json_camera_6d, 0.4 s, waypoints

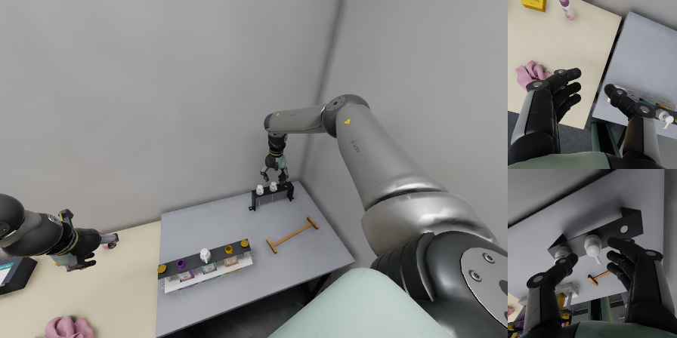R 95 46 897, 0 76 65, 100 0 -1, 44, tips 0 -32 145, 23 31 147, 0 30 147, -23 31 147. L -447 236 550, -17 49 85, 85 -37 38, 35, tips 0 28 144, 23 -25 147, 0 -25 146, -23 -25 146. Base. Camera 1659, 0 -75 -66
{"right": {"position": [0.095, 0.046, 0.897], "rotation": [0.010, -0.654, 0.757, 1.000, 0.003, -0.010], "gripper": 0.044, "thumb": [0.000, -0.032, 0.145], "index": [0.023, 0.031, 0.147], "middle": [0.000, 0.030, 0.147], "ring": [-0.023, 0.031, 0.147]}, "left": {"position": [-0.447, 0.236, 0.550], "rotation": [-0.500, -0.788, 0.359, 0.850, -0.367, 0.379], "gripper": 0.035, "thumb": [0.000, 0.028, 0.144], "index": [0.023, -0.025, 0.147], "middle": [0.000, -0.025, 0.146], "ring": [-0.023, -0.025, 0.146]}, "base": [0.000, 0.000, 0.000]}

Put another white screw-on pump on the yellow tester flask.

{"right": {"position": [0.096, 0.073, 0.917], "rotation": [-0.007, -0.660, 0.751, 1.000, -0.007, 0.002], "gripper": 0.044, "thumb": [0.000, -0.031, 0.145], "index": [0.023, 0.030, 0.147], "middle": [0.000, 0.029, 0.147], "ring": [-0.023, 0.029, 0.147]}, "left": {"position": [-0.447, 0.236, 0.549], "rotation": [-0.500, -0.789, 0.358, 0.850, -0.367, 0.379], "gripper": 0.035, "thumb": [0.000, 0.027, 0.144], "index": [0.023, -0.025, 0.147], "middle": [0.000, -0.025, 0.146], "ring": [-0.023, -0.025, 0.146]}, "base": [0.000, 0.000, 0.000]}
